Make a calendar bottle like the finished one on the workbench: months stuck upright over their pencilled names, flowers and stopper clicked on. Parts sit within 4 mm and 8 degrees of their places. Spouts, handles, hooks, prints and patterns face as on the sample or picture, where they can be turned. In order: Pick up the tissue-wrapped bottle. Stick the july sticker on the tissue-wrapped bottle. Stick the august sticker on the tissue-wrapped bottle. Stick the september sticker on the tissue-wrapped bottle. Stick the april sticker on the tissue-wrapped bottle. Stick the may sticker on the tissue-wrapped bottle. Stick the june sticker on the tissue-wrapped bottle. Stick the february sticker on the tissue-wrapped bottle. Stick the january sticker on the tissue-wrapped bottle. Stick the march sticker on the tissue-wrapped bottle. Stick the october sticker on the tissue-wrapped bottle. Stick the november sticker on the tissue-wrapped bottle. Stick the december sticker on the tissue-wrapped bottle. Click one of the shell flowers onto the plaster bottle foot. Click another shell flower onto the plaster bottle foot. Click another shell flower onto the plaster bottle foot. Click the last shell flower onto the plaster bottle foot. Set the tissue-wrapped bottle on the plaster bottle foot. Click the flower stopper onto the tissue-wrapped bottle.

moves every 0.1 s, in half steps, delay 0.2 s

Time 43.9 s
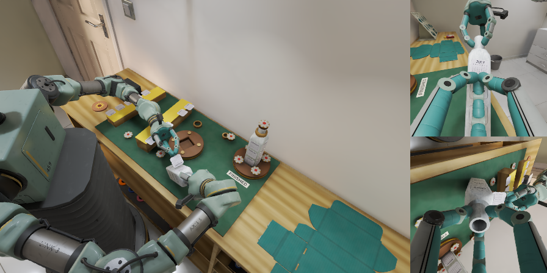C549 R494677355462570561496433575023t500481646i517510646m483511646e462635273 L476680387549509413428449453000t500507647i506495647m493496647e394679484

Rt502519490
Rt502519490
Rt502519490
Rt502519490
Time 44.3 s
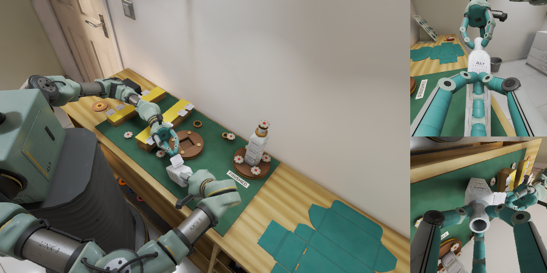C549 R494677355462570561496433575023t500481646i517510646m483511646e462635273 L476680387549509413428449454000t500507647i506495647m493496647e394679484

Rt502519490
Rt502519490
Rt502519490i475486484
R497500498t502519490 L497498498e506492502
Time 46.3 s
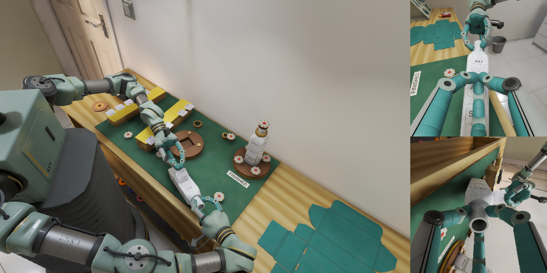C549 R502695341451535580512412546023t500481646i516510646m483511646e463655286 L482685374548534419434453441000t500507646i506495647m493496647e412669479

Rt502519490
Rt502519490 L497498501
Rt502519490
Rt502519490
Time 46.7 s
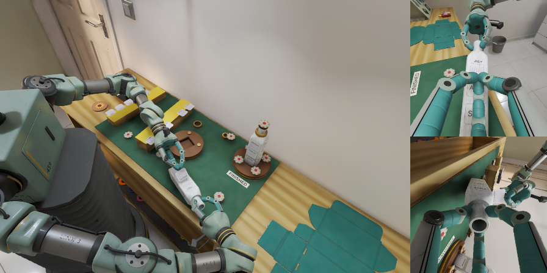C549 R502695341451535580512412546023t500481646i516511646m483511646e463655286 L482685374548534419434453441000t500507646i506495647m493496647e412669479

Rt502519490
Rt502519491i476485484
Rt502519491
Rt502519490 L496496499
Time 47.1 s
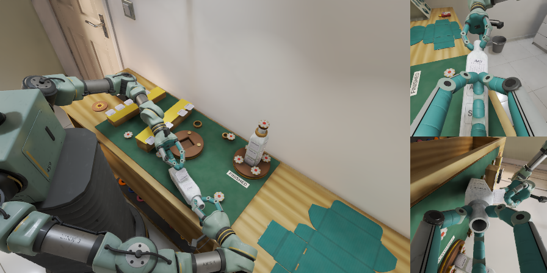C549 R502695341451535580512412546023t500481646i516510646m483511646e463655286 L482685374548534419434453441000t500507646i506495647m493496647e412669479

Rt502519490i475486483
Rt502519490
Rt502519490
Rt502519490
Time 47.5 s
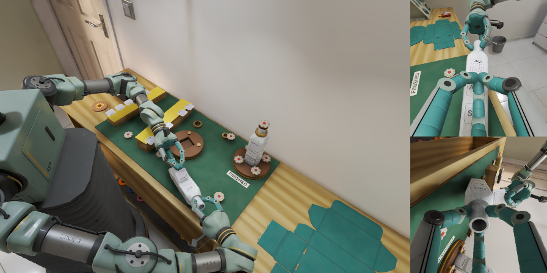C549 R502695341451535580512412546023t500481646i516510646m483511646e463655286 L482685374548534419434453441000t500507646i506495647m493496647e412669479

Rt502519490
Rt502519490 L500500500501504503500
Rt502519490 L505504503499512509500
Rt502519490 L511506505495512511500
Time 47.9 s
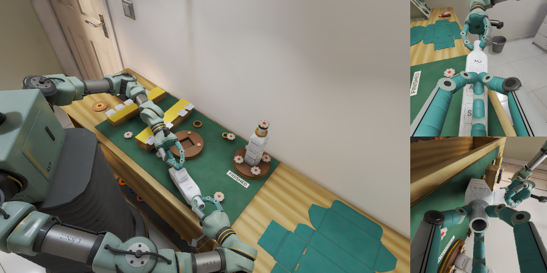C549 R502695341451535580512412546023t500481646i516510646m483511646e463655286 L482685374548534419434453441000t500507646i506495647m493496647e412668479

Rt502519490 L513510506
Rt502519490 L507514504499502504500
Rt502519490 L499516504
Rt502519490 L494518506503500502500
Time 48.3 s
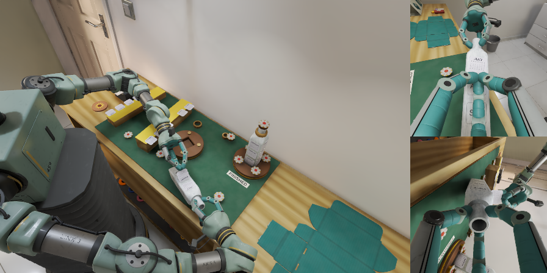C549 R503695341451535580512412546023t500481646i516510646m483511646e463655286 L484687375541535416434449446000t500507646i506495647m493496647e415664479

Rt502519490 L493518507505500503500i495504498
Rt502519490 L492516509506500502500
Rt502519490 L493516507506500502500
Rt502519490 L493516507506500502500i495503497
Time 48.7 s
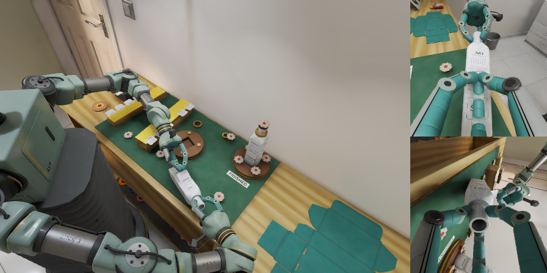C549 R502695341451535580512412546023t500481646i516510646m483511646e463655286 L484691376541538417434449445000t500507646i506496647m493496647e414665479

Rt502519490 L494516506505500503500
Rt502519490m525489486 L495514504505500503500
Rt502519490 L494510501505500503500
Rt502519490 L496506499
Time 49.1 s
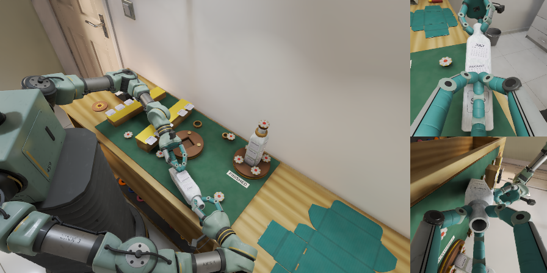C549 R502695341451535580512412546023t500481646i516510646m483511646e463655286 L483695378540541418435450443000t500507646i506496647m493496647e414665480

Rt502519490
Rt502519490
Rt502519490
Rt502519490i476486484
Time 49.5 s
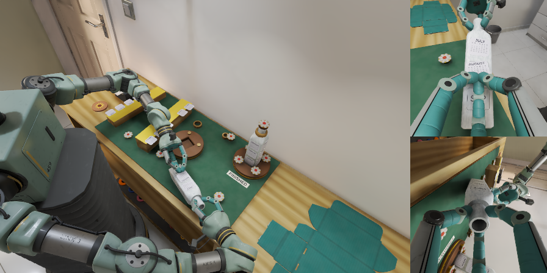C549 R502695341451535580512412546023t500481646i516510646m483511646e463655286 L483696378540543419436450442000t500507646i506496647m493496647e414665479

Rt502519490
Rt502519490 L498496499503502499500
Rt502519490 L499498497504504501500
Rt502519490 L501498496509506501500
Rt502519490 L501500496513508502500
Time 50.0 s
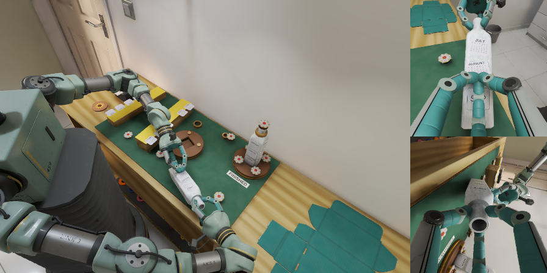C549 R502695341451535580512412546023t500481646i516510646m483511646e463655286 L483696378539544419435451442000t500507646i506496647m493496647e415664479

Rt502519490 L501500496516510501500
Rt502519490 L501500498518512502500
Rt502519490 L499500497518512502500
Rt502519490 L499500497516512501500
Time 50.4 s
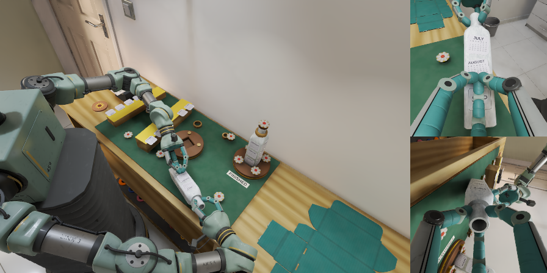C549 R502695341451535580512412546023t500481646i516510646m483511646e463655286 L483697377534551421432455442000t500507646i506496647m493496647e418660478

Rt502519490 L499500497513510502500
Rt502519490 L499500497512508501500
Rt502519490 L498498499509504501500
Rt502519490
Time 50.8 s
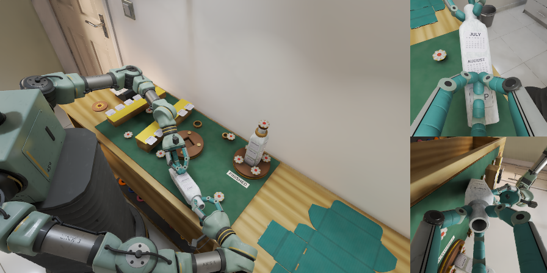C549 R502695341451535580512412546023t500481646i516510646m483511646e463655286 L484697377528558424429459443000t500507646i506496647m493496647e422657476

Rt502519490
Rt502519490
Rt502519490
Rt502519490
Rt502519490 L498498499503500502500t500497498
Rt502519490 L499498497510500507500
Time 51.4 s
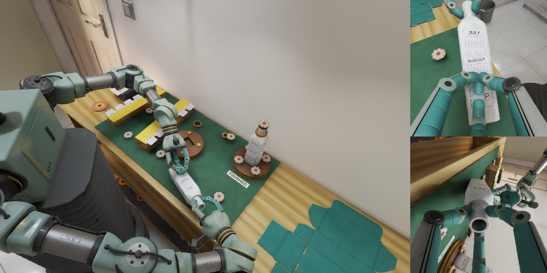C549 R502695341451535580512412546023t500481646i516510646m483511646e463655286 L484697377527560425429460442000t500507646i506496647m493496647e423656475

Rt502519490 L502498494519500511500
Rt502519490 L501498491527500513500i496502497
Rt502519490 L501496491532500517500
Rt502519490 L501494491537500520500
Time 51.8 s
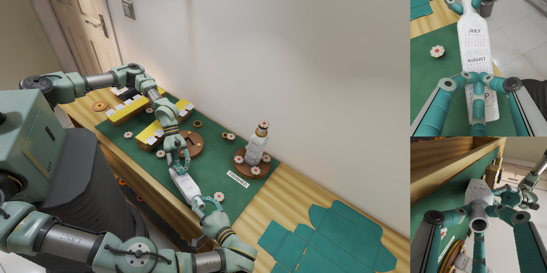C549 R502695341451535580512412546023t500481646i517510646m483511646e463655286 L484698376524569431431462439000t500507646i506496647m493496647e427651472

Rt502519490m524488486 L503494492539498521500
Rt502519490 L502496489542498521500
Rt502519490 L503496492540498519500
Rt502519490i475485483 L501496491537500520500i495503498
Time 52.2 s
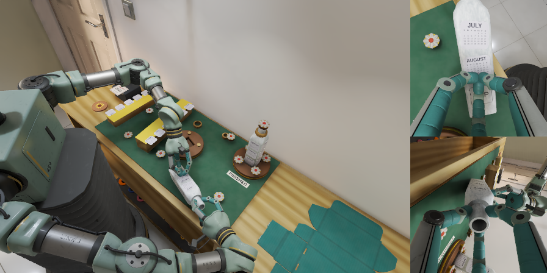C549 R503695341451535580512412546023t500481646i516510646m483511646e463655286 L485698375514585449435469430000t500507646i506496646m493496647e436640463

Rt502519490 L500496493534498518500
Rt502520490 L499496494530498516500
Rt502520490m525489486 L499496497523498513500
Rt502520490 L498498499t500496499
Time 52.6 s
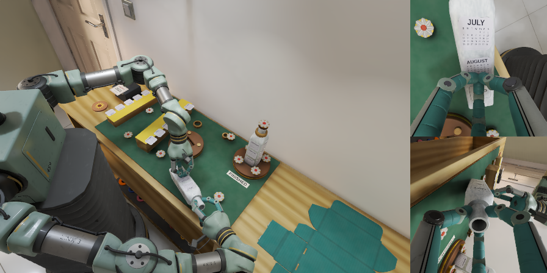C549 R503695340451535580512412546023t500481646i516510646m483510646e463655286 L485698374505595469439478424000t500507646i506496646m493496647e443630450

Rt502519490
Rt502520490 Lt500495499
Rt502520490
Rt502520490
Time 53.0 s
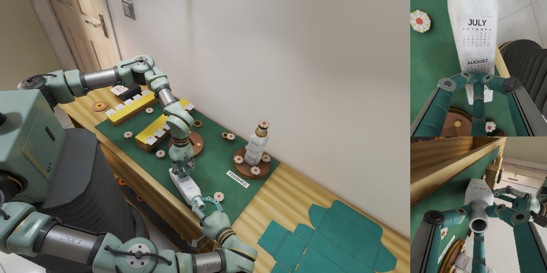C549 R503695340451535580512412546023t500481646i516510646m483510646e463655286 L485698374501597474440480423000t500507647i506496647m493496647e445628447

Rt502520490 L497500501t500495498
Rt502520490 L498502499
Rt502520490 L498504499t500496497
Rt502520490 L498506499
R489494505t502520490i475484482m525490486 L498506499t500496498m505503497
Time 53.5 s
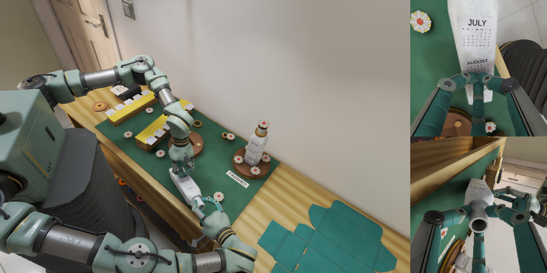C549 R503695340451535580512412546023t500481646i516511646m483510646e463655286 L485698374501596474440480423000t500506647i506495647m493496647e445628446

Rt502520489 L497506498t500496498
Rt502520490i475484483 L497506498
Rt502520489i476484483
Rt502520489
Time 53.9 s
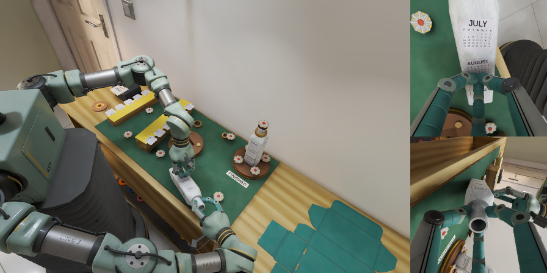C549 R502695340452535580512412546023t500481646i516510645m483510646e463655285 L486698374502596474440480422000t500507646i505496646m493496647e445629446

Rt502520489
Rt502520489 L496504499t500495498i496504498
Rt502520489 L496500499
Rt502520489m525491486 L497496501
Rt502520489 L498492499
Rt502520490i477485484 L499490497
Rt502520490 L500490493
Rt502520490i478485485 L500492493
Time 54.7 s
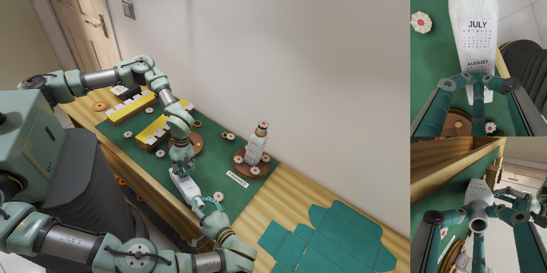C549 R502695341451535580512412546023t500481645i516510645m483510646e463655285 L486697373501597474440480423000t500506647i506495647m493496647e445628446

Rt502520490
Rt502520490i477485485
Rt502520489
Rt502520490i476485484
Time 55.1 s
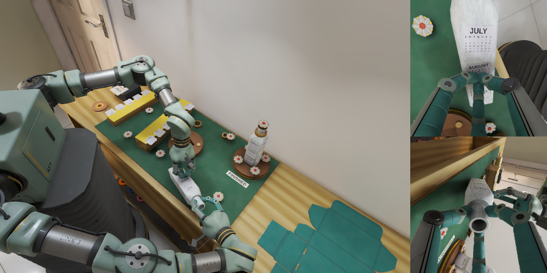C549 R502695341451535580512412546023t500481646i516510646m483511646e463655285 L486697372501596474440480423000t500506647i506495647m493496647e445628445

Rt502520490
Rt502520490
Rt502520490
Rt502520490 L498498503t500496498i496503497
Rt502520490
Rt502520490
Rt502520490
Rt502520489
Rt502520489
Rt502520490 L497498501499500497500
Rt502520490 L496496495498490489500
Rt502520490 L493494488493482481500
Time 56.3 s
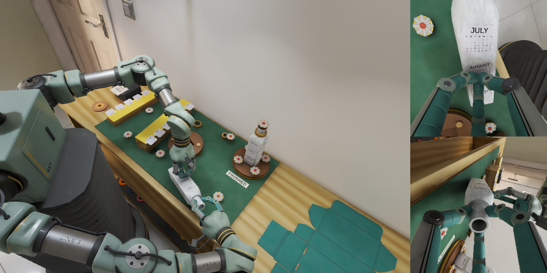C549 R502695341451535580512412546023t500481646i516510646m483511646e463655285 L486697373502596474440480423000t500506647i506495646m493496647e445628445

Rt502520490 L494494484493476478500i496503498e493502517
Rt502520489 L497498483492478480500e496500509
Rt502520490 L498500489e500502500
Rt502520490 L496502495497494493500t500497498
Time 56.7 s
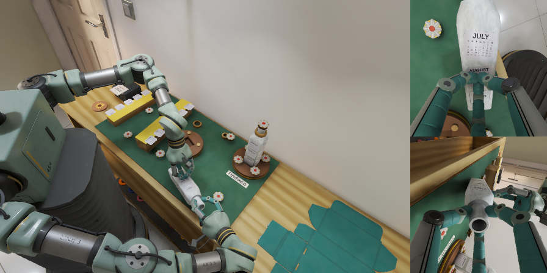C549 R502695341451535580512412546023t500481646i516510646m483511646e463655286 L486696370516594471448484416000t500506647i506495646m493496647e444627448

Rt502520490 L493506507t500501499i499501499m502501498
Rt502520490 L489508517t500507500i505498500m496498500
Rt502520490 L482514527t500510500i508495500m493496500
Rt502520490 L479514534t500510501i508495501m493496501
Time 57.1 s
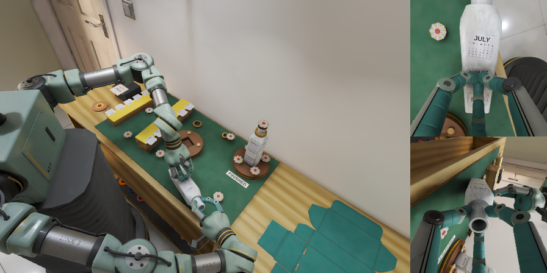C549 R503695340452535580512412546023t500481646i516510646m483511646e463655285 L486697370520594471450484415001t500509646i507495646m492495646e443628450

Rt502520489 L478516536t500508501i507496501m493496501
Rt502520489 L478514536t500505501i505497501
Rt502520489 L478504533497500501500m499499500
Rt502520489 L479492532492500497500m501501500
